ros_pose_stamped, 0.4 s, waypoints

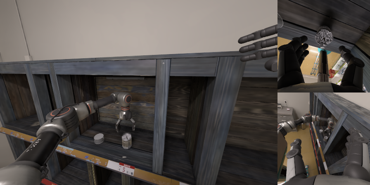R 393 -104 594, 27 92 -29, 94 -18 29, 126, tips 0 -75 145, 23 74 147, 0 74 147, -23 74 147. L 654 350 149, 0 0 -100, 35 -94 0, 88, tips 0 53 145, 23 -52 147, 0 -52 147, -23 -52 147. Base. Head 23 13. Camera 136 36 561, 90 37 -23, 38 -92 0
right_pose: {position: {x: 0.3934, y: -0.1041, z: 0.5940}, orientation: {x: -0.563, y: -0.575, z: -0.525, w: 0.278}}
right_gripper: {position: 0.1261}
right_thumb: {thumb_x: 0.0000, thumb_y: -0.0753, thumb_z: 0.1451}
right_index: {index_x: 0.0230, index_y: 0.0736, index_z: 0.1467}
right_middle: {middle_x: 0.0000, middle_y: 0.0736, middle_z: 0.1467}
right_ring: {ring_x: -0.0230, ring_y: 0.0736, ring_z: 0.1467}
left_pose: {position: {x: 0.6541, y: 0.3504, z: 0.1489}, orientation: {x: 0.984, y: 0.178, z: 0.000, w: 0.001}}
left_gripper: {position: 0.0876}
left_thumb: {thumb_x: 0.0000, thumb_y: 0.0533, thumb_z: 0.1453}
left_index: {index_x: 0.0230, index_y: -0.0518, index_z: 0.1471}
left_middle: {middle_x: 0.0000, middle_y: -0.0520, middle_z: 0.1471}
left_ring: {ring_x: -0.0230, ring_y: -0.0519, ring_z: 0.1467}
base: {forward: 0.0000, left: 0.0000, turn_left: 0.000}
head: {pan: 0.394, tilt: 0.230}

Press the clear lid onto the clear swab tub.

right_pose: {position: {x: 0.3935, y: -0.1040, z: 0.5940}, orientation: {x: -0.563, y: -0.575, z: -0.525, w: 0.278}}
left_pose: {position: {x: 0.6511, y: 0.3692, z: 0.1489}, orientation: {x: 0.984, y: 0.178, z: 0.000, w: 0.001}}
left_gripper: {position: 0.0887}
left_thumb: {thumb_x: 0.0000, thumb_y: 0.0540, thumb_z: 0.1453}
left_index: {index_x: 0.0230, index_y: -0.0523, index_z: 0.1470}
left_middle: {middle_x: 0.0000, middle_y: -0.0524, middle_z: 0.1470}
left_ring: {ring_x: -0.0230, ring_y: -0.0524, ring_z: 0.1467}
base: {forward: -0.0002, left: 0.0000, turn_left: 0.000}
